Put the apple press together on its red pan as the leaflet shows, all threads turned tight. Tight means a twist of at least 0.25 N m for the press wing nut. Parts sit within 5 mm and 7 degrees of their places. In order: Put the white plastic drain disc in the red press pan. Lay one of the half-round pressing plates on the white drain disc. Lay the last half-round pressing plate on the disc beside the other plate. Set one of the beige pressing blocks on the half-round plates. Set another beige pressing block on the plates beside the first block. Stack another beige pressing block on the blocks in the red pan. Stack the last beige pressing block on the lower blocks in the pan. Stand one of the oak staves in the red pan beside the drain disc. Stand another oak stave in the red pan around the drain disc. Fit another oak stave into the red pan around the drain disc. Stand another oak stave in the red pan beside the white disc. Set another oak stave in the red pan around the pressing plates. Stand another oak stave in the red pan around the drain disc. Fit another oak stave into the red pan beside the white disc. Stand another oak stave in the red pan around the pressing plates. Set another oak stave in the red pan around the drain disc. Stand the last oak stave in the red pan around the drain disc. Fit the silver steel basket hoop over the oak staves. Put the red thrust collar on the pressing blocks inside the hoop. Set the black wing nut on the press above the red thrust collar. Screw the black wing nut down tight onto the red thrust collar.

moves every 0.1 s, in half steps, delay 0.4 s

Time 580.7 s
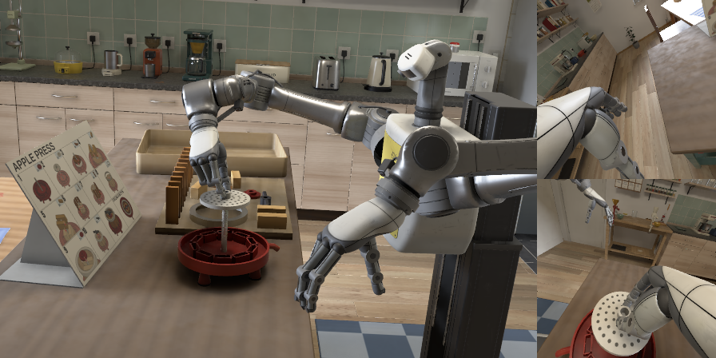C518 R481608560539592493481500402006t516537634i517571635m507548568r489546561e494570671 L532603443500600500592500538104t509510633i525388635m506387635r489387631e646552462

Rt498513496
Rt498514496
R502500501t498514495
Rt498514495
Rt498514495
Rt498513496
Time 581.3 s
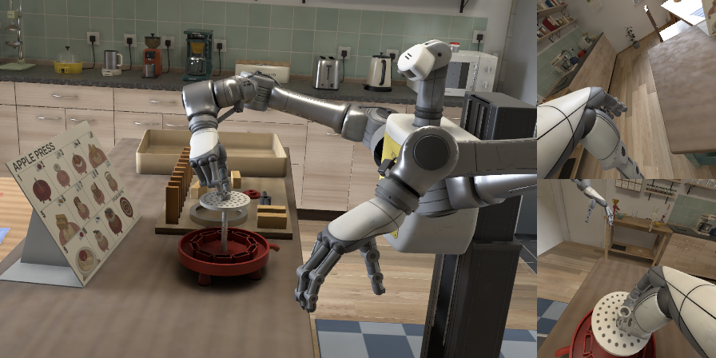C518 R481608560539592493481500402006t516537634i517571635m507548568r489546561e494570671 L532603443500600500592500538104t509510633i525388635m506387635r489387631e646552462

Rt498513496
R503504500t498514496
R503510500t498514496
R502520501t498514495
R502530501t498514495e498510499
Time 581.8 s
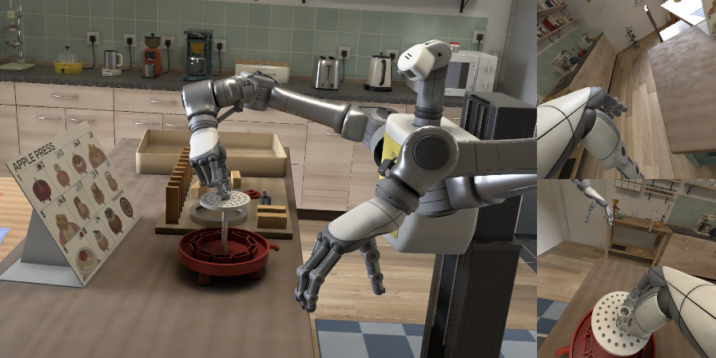C518 R481608560539592493481500402006t516537634i517571635m507548568r489546561e494570671 L532603443500600500592500538104t509510633i525388635m506387635r489387631e646552462

R502540501t498514495e497514498
R502548501500500500500t498513496e495520496
R503556500t498513496e496526499
R502564501t498513496e496530499
R502564501t498513496i502486496
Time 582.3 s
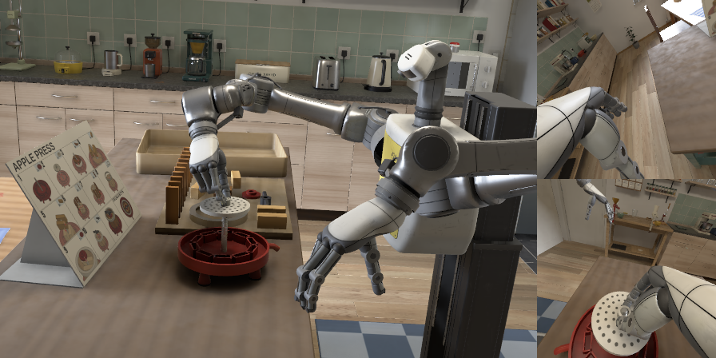C518 R481614560539592493481500402006t516537634i517571635m507548568r489546561e494573672 L532603443500600500592500538104t509510633i525388635m507387635r489387631e646552462

R502560501t498514496
R502558501t498514496
R503548500t498514495
R503540500t498513495
R503528500t498513495
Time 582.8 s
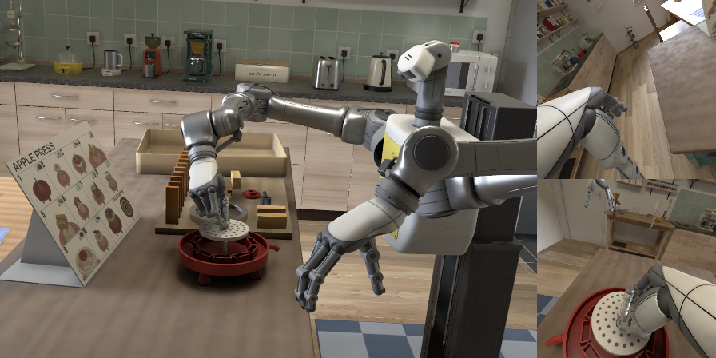C518 R481629560539592493482500402006t516537634i517571635m507548568r489546561e493581672 L532603443500600500592500538104t509510633i525388635m506387635r489387631e646552462

R502520501t498513496
R500510500t498514496
Rt498513496
Rt498513496
Rt498513496
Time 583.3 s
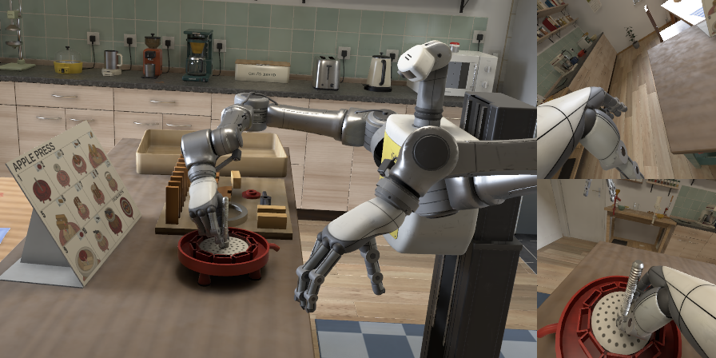C518 R481638560539592493482500402006t516537634i517571635m507548568r489546561e493586672 L532603443500600500592500538104t509510633i525388635m506387635r489387631e646552462

Rt498510497i501489497
Rt499503499i500496499
Rt500499500i500501500
hold
Rt500499500i500501500
R503504500t500499500
Rt499497500i500503500
Rt498490500i500507500m500499503r500499503
Rt498486500i500506500m500499507r500499506
Rt498485500m500498508r500499506
R503502500t498488500m500500507r500499506
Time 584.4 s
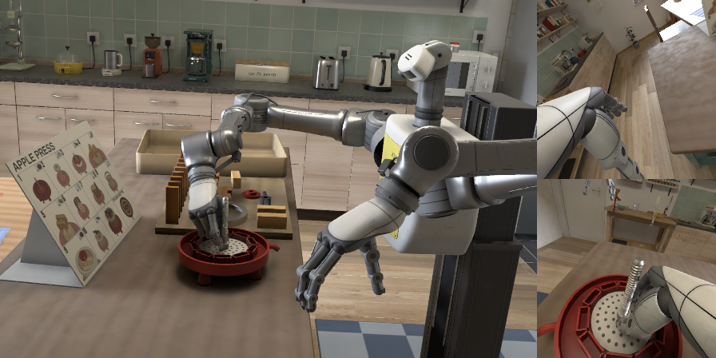C518 R481638560539592493481500402009t516536634i516574635m507548568r489546561e493586672 L532603443500600500592500538104t509510633i525388635m506387635r489387631e645552462

R503496500t499491500i500499500m500500505r500498505
R503488500t499494501i500498500r500499503
R503478500t500501501i500497500
R503474500t501506500e501476498
R503476500e499480494
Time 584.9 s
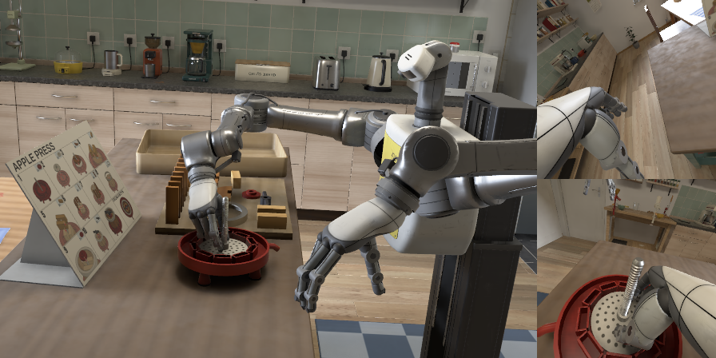C518 R481638560539592493481500402027t514520633i516580635m507547578r489544570e492586672 L532603443500600500592500538104t509510633i525388635m506387635r489387631e645552462

R503482500t501504500r500500501
hold
hold
hold
hold
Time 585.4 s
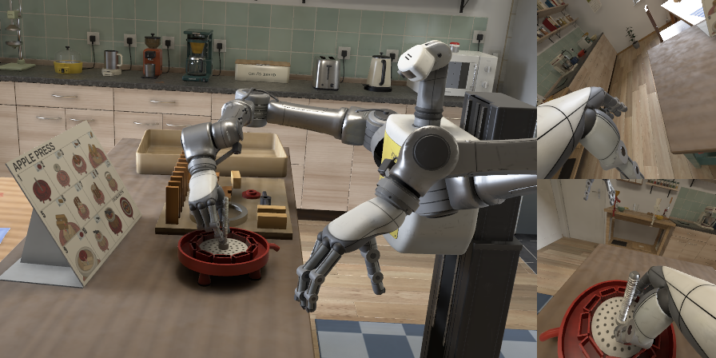C518 R481632560539592493481500402022t514524634i517577635m507547580r489544571e493582672 L532603443500600500592500538104t509510633i525388635m506387635r489387631e646552462

Rt499493501i500510500m500501505r500500501
Rt496474501i500531496m498515526r499501513
Rt493452492i503551485m497551541r497526542
Rt494451484i508550478m499578529r496574544
Rt496464481m502572506r498589521
Rt498482487i505514490r502563496
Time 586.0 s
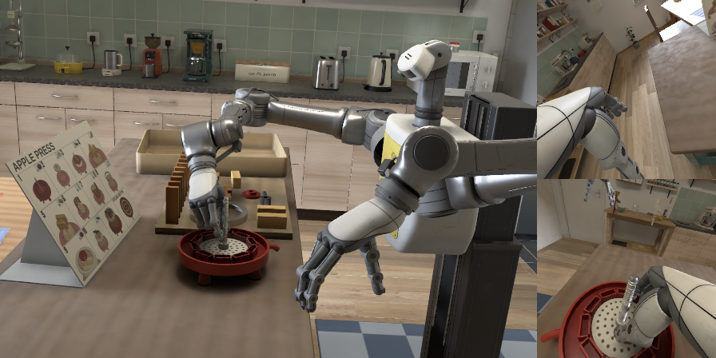C518 R481632560539592493481500402039t513514636i516591635m506549590r489543576e493582672 L532603443500600500592500538104t509510633i525388635m506387635r489387631e646552462

Rm501518492r504525491
Rt500497497m500509495r502513492
hold
hold
R503488500t500500499i500498502m500499502r500498502
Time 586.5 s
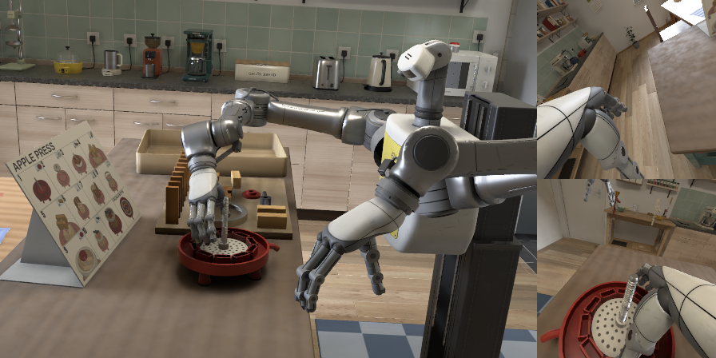C518 R481632560539592493481500402104t506462617i525642612m506637615r488635614e493582672 L532603443500600500592500538104t509510633i525388635m506387635r489387631e646552462

R503476500t500503501i500494505m500495505r500494506
R503456500t501507504i500491508m500492508r500491509
R503442500t500508508i500490509m500490509r500490509
R502422501t501510508i500489509m500489509r500489509e505454496
R502408504t501511507i500489509m500489509r500489508
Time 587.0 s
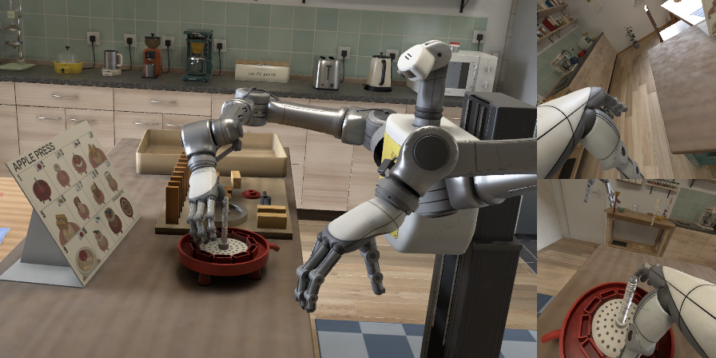C518 R481630560539592493481500402104t506462616i525640614m506640615r489640611e493581672 L532603443500600500592500538104t509510633i525388635m506387635r489387631e646552462

R503400520500498503500t501511505i500490508m500489508r500495504
R503404540501496506500i500495503m500495503r500495503
R502420564501496508500i500496502m500496502r500496503
R503440580502496507500t500502500e528468556
R502470591501496506500t498496498i500495502m500496501e531482565
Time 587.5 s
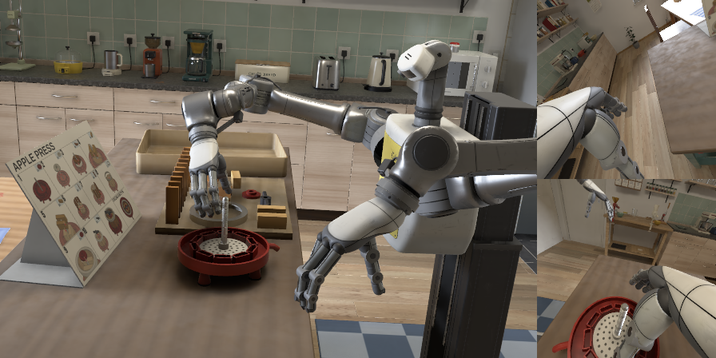C518 R481609562538592493482500402104t507478627i525623629m506624630r489624625e495571673 L532603442500600500592500538104t509510633i525388635m506387635r489387631e646552462

R500496594501496506500t499495497i500499500m501500500
R501522600502496507500t500500499m500501500
R499536602502496507500i500502499
R501544603502496507500m500499500e541526575
R501548603501494508500t500510503i500494502m500496500e548522576
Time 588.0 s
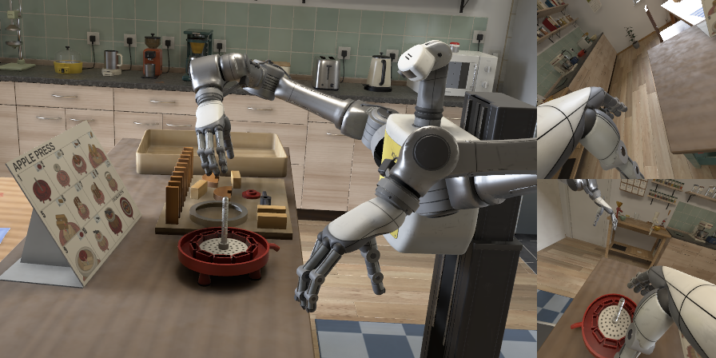C518 R481596582532595494485499401104t508479628i525617632m506618631r489620628e502565689 L532603443500600500592500538104t509510633i525388635m506387635r489387631e645552462

R501548603501494508500t500501501i500501500m501500500e550520570
R502548601502496507500t500502501i500501500m500500501e551518562
R502548601502496507500t499507502i500498501m500499501e553518559
R501546600502496507500t500498500i500501500m500501500e556516556
R501546600501496508500e556514552
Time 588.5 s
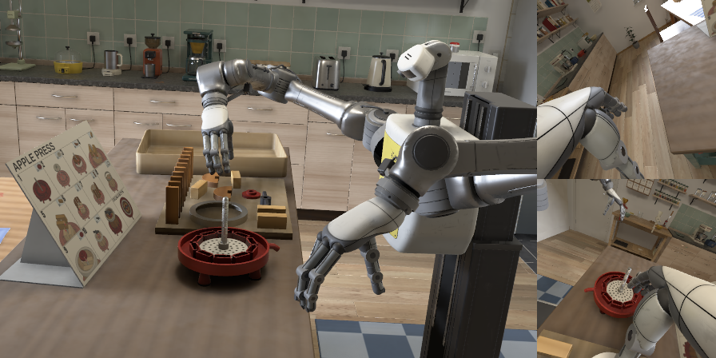C518 R480606608525597495489498401104t508486630i525616632m507618631r489620628e514571709 L532603443500600500592500538104t509510633i525388635m506387635r489387631e645552462

R502546601501496508500e557512547
R503546600502496507500e556510542
R502546598502496507500e555506536
R500546597501496508500
R501542596500496507500
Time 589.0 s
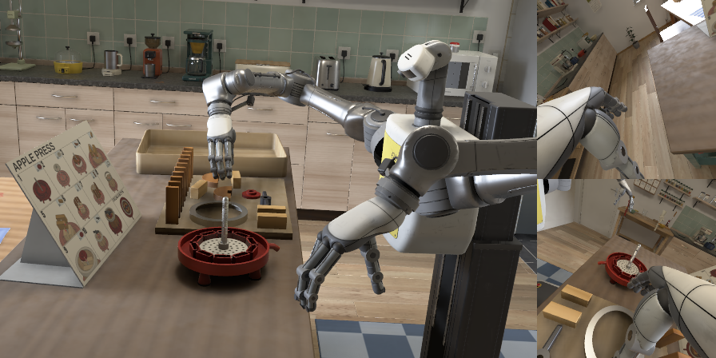C518 R480618635518598496492497400104t508483629i525619631m507619632r489620628e530575725 L532603443500600500592500538104t509510633i525388635m506387635r489387631e645552461

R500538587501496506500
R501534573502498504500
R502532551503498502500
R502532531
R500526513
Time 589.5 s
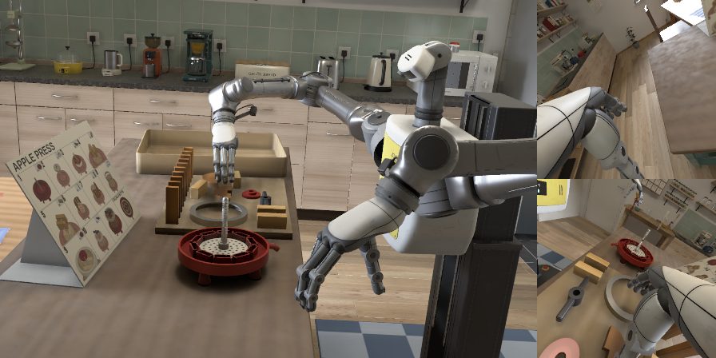C518 R480629660512599496496496400104t508483629i525619631m507620632r489620628e545577733 L532603443500600500592500538104t509510633i525388635m506387635r489387631e645552461

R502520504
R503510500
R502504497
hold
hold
